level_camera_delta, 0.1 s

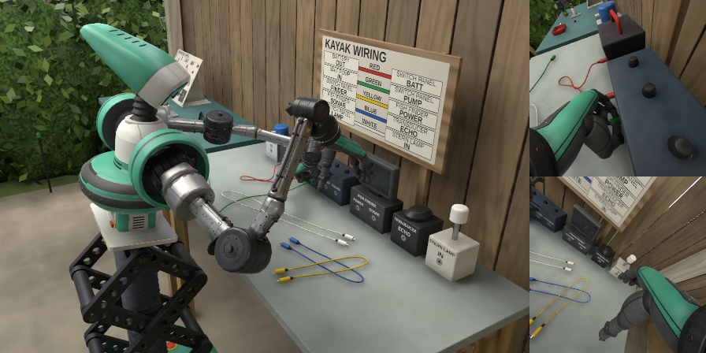R 179 484 1020, 0 100 0, 88 0 48, 96, tips 15 -12 123, 21 106 124, 4 106 125, -13 107 122, -28 104 102. L 179 776 1605, 34 93 10, 57 -12 -82, 1, tips 15 -36 105, 18 -58 107, 7 -46 62, -10 -43 56, -22 -42 51. Base. Camera 805, 0 42 91, 100 1 0

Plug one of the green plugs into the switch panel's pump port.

R503501501500500500500 L504500503500501500499t506481488i505521486m500500500r499500499l500500500 B500500500
